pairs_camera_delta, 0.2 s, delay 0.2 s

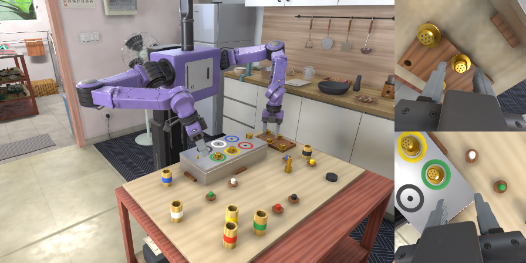R 23 65 998, 38 82 43, 13 41 -90, 47. L 356 14 1306, 1 91 42, -95 -13 29, 47. Base. Camera 634, -1 -91 -42

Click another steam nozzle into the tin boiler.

R: position x=+0 y=+0 z=+0 | L: position x=-1 y=+7 z=+4 rotation rx=+0.0 ry=+0.1 rz=-0.1 | base forward=+0 left=+0 turn_left=+0.0
